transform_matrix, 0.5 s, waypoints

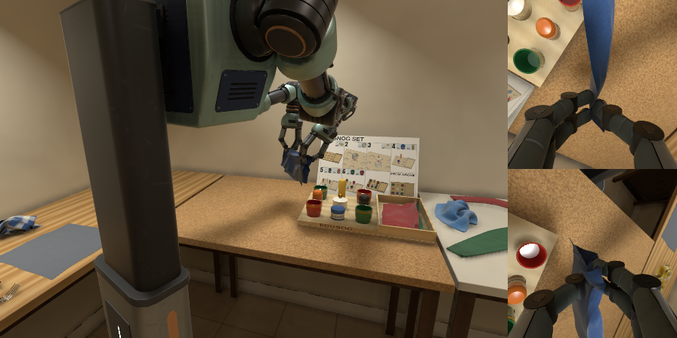R 541 26 248, -44 34 -83, -68 49 55, 0, tips 0 -5 146, 12 7 148, -12 9 148. L 647 176 248, -9 5 -99, -82 57 10, 0, tips 0 8 147, 12 -7 148, -12 -6 148. Base. Camera -333 -518 510, 71 65 -28, 67 -74 -2
right matrix: -0.595 -0.676 -0.436 0.541 -0.804 0.489 0.339 0.026 -0.016 0.551 -0.834 0.248; gripper: 0.000; thumb: 0.000 -0.005 0.146; index: 0.012 0.007 0.148; middle: -0.012 0.009 0.148
left matrix: -0.572 -0.816 -0.087 0.647 -0.820 0.570 0.054 0.176 0.005 0.102 -0.995 0.248; gripper: 0.000; thumb: 0.000 0.008 0.147; index: 0.012 -0.007 0.148; middle: -0.012 -0.006 0.148
base: 0.000 0.000 0.000

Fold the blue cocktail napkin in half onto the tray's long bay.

right matrix: -0.594 -0.677 -0.434 0.542 -0.804 0.492 0.334 0.031 -0.013 0.547 -0.837 0.248; thumb: 0.000 0.005 0.142; index: 0.012 -0.001 0.144; middle: -0.012 -0.002 0.144
left matrix: -0.572 -0.816 -0.084 0.648 -0.820 0.570 0.049 0.181 0.008 0.096 -0.995 0.247; thumb: 0.000 -0.005 0.141; index: 0.012 0.004 0.143; middle: -0.012 0.004 0.143
base: 0.000 0.000 -0.004
